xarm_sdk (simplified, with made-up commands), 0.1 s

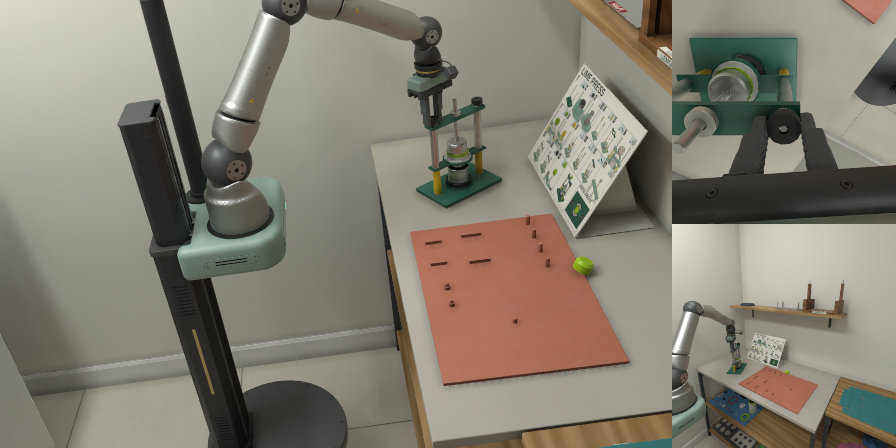R 548 184 238, 1 -1 -100, -82 -58 0, 28. Base. Camera 310 -1575 1086, -2 84 -54, 99 -6 -13
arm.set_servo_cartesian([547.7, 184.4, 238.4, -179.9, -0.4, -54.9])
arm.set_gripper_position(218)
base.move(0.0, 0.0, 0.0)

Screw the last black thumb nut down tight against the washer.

arm.set_servo_cartesian([547.5, 183.4, 238.5, -179.9, -0.4, -82.9])
arm.set_gripper_position(156)
base.move(0.0, -0.1, 0.0)
